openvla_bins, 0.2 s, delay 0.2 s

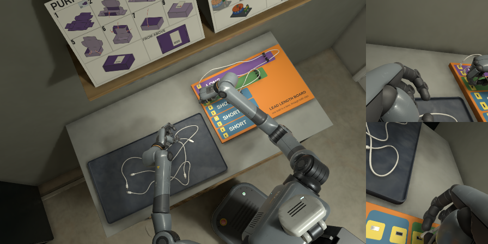R 126 -113 1563, 3 28 96, -100 9 1, 0, tips 14 34 107, 24 50 109, 6 45 64, -14 43 56. L -31 55 1439, 76 -8 65, 45 78 -44, 9, tips 17 -28 107, 26 -64 109, 6 -44 75, -13 -40 66. Base. Camera 1508, -5 -29 -96

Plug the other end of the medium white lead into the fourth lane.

128 128 128 128 126 128 1 128 128 128 128 128 128 128 128 128 128 128 128 128 128 128 128 128 128 26 128 128 128 128 128 128 128 128 128 128 128 128 128 128 128
